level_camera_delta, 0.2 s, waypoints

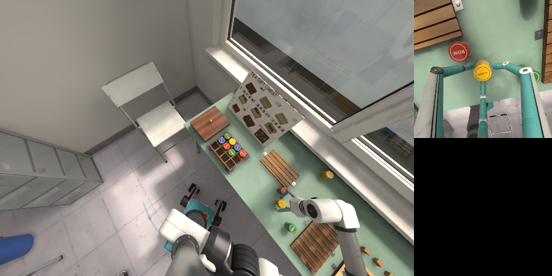R 414 859 -65, 0 100 0, -14 0 -99, 49, tips 0 -31 200, 27 16 199, -27 15 200. Base. Camera 908, -1 93 36, 100 1 0

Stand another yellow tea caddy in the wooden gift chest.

R500501500500499500490t500505500i496498500m505497500 B500500500
